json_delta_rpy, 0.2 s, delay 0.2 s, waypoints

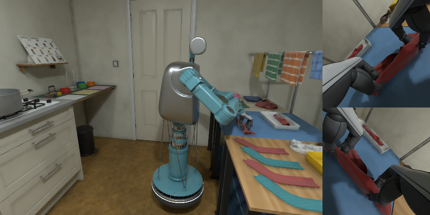R 488 -63 801, -1 0 -100, 99 14 -1, 8, tips 12 29 125, 22 49 125, 4 53 125. L 479 88 801, -2 0 -100, -100 5 2, 0, tips 14 -36 124, 22 -52 126, 4 -50 126. Base. Camera 102 -1347 1322, -18 94 -29, 98 18 0

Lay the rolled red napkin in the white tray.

{"right": {"position": {"x": 2.4, "y": 0.4, "z": -0.9}, "rotation": {"roll": 0.0, "pitch": 0.1, "yaw": -0.1}, "grip": 0.00, "thumb": {"thumb_x": 3.5, "thumb_y": 9.0, "thumb_z": -2.0}, "index": {"index_x": -0.5, "index_y": 1.5, "index_z": -0.5}, "middle": {"middle_x": 0.0, "middle_y": 4.0, "middle_z": 0.0}}, "left": {"position": {"x": -0.2, "y": -0.1, "z": -0.4}, "rotation": {"roll": 0.0, "pitch": 0.1, "yaw": -0.1}, "thumb": {"thumb_x": 1.8, "thumb_y": -13.9, "thumb_z": -4.2}, "index": {"index_x": -1.2, "index_y": 10.1, "index_z": -4.1}, "middle": {"middle_x": 1.0, "middle_y": 4.6, "middle_z": -2.4}}, "base": {"forward": -0.8, "left": -0.1, "turn_left": 0.0}}
